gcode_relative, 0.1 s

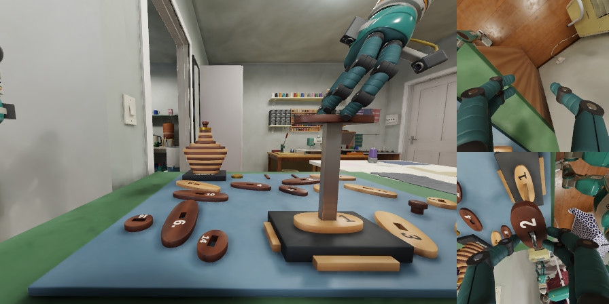R 431 -157 1077, 0 53 -85, -98 16 10, 38, tips 0 -30 145, 12 29 147, -12 23 146. L 495 483 974, 0 0 -100, 65 76 0, 57, tips 0 37 146, 12 -36 147, -12 -36 147. Base. Head 0 5. Camera 195 0 1034, 100 0 -9, 0 -100 0

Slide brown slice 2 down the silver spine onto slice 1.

T1 G91 G1 X-0.2 Y0.1 Z-20.7 A0.0 B0.0 C0.0 S23.9
T2 G91 G1 X0.0 Y0.0 Z0.0 A0.0 B0.0 C0.0 S57.2
